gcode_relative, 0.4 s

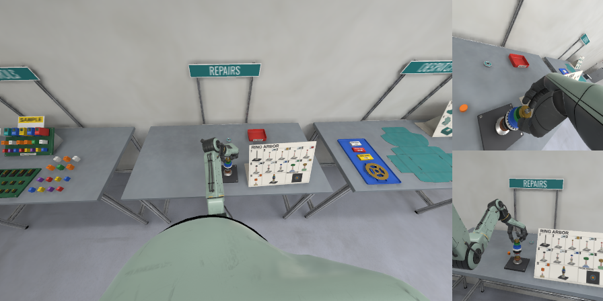R 623 -207 191, 1 1 -100, 36 -93 0, 34, tips 20 30 149, 31 83 150, 8 82 149, -14 48 79. Base. Head -18 51. Camera 102 -23 954, 60 -20 -78, -31 -95 0

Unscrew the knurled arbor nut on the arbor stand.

G91 G1 X0.2 Y-0.2 Z0.3 A0.2 B0.0 C-36.0 S27.6
M100 (thumb) -0.5 3.6 0.0
M100 (index) 0.3 -3.6 0.0
M100 (middle) 0.0 -2.9 0.0
